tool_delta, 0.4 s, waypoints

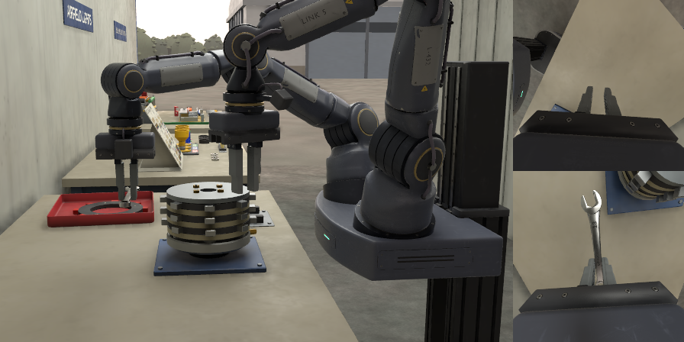R -257 262 1192, 0 100 0, 100 0 9, 12. L -19 202 989, 0 100 0, -80 0 -60, 21. Base. Camera 1289, 0 18 98, 100 0 0

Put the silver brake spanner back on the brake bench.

R501501631500500500488 L500499499 B500500500
